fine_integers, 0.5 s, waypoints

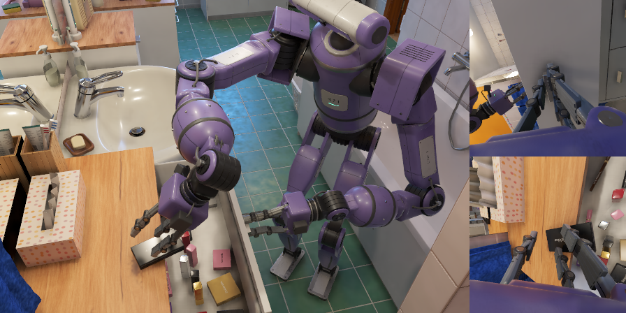R 791 -158 232, 34 -54 -77, -41 65 -64, 45. L 549 -42 96, 69 -73 -4, -3 3 -100, 10. Camera 1170 296 948, -64 -39 -66, -52 85 0
79115,-15799,23168,-7794,26737,-9747,4489,54902,-4157,9552,-7231,18191,-17477,993

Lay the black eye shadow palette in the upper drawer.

72775,-11018,20136,-10500,21670,-11646,4488,55020,-4081,9353,-7286,18400,-17209,0
